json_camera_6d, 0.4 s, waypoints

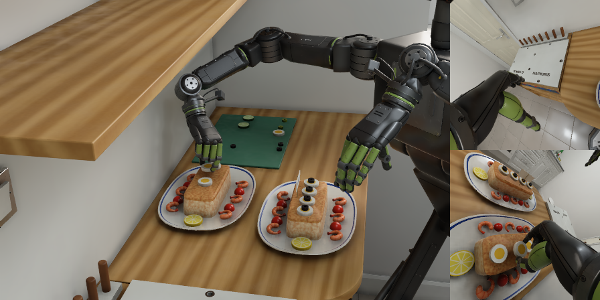R -47 40 1691, -9 94 34, 59 33 -74, 22, tips 15 20 124, 15 70 125, 7 44 71, -10 40 63, -21 39 58. L 263 43 1146, 4 90 43, 85 -26 46, 96, tips 15 12 123, 21 -106 124, 4 -106 125, -13 -107 122, -28 -104 102. Base. Camera 858, -4 -90 -43
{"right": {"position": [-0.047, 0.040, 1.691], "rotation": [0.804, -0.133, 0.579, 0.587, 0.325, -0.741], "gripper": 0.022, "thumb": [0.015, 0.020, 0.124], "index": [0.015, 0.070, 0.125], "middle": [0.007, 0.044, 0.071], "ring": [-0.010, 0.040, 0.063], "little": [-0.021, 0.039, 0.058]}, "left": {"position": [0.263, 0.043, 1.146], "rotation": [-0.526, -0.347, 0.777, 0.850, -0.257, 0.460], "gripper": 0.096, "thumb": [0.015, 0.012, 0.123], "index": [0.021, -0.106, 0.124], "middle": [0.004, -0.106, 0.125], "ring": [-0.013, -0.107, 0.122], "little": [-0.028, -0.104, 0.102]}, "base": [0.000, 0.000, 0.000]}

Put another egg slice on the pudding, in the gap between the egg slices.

{"right": {"position": [-0.047, 0.050, 1.694], "rotation": [0.804, -0.133, 0.579, 0.588, 0.325, -0.741], "gripper": 0.007, "thumb": [0.015, 0.023, 0.123], "index": [0.016, 0.067, 0.125], "middle": [0.007, 0.044, 0.073], "ring": [-0.010, 0.041, 0.064], "little": [-0.021, 0.039, 0.058]}, "left": {"position": [0.263, 0.044, 1.147], "rotation": [-0.526, -0.348, 0.776, 0.850, -0.255, 0.461], "gripper": 0.096, "thumb": [0.015, 0.012, 0.123], "index": [0.021, -0.106, 0.124], "middle": [0.004, -0.106, 0.125], "ring": [-0.013, -0.107, 0.122], "little": [-0.028, -0.104, 0.102]}, "base": [0.000, 0.000, 0.000]}
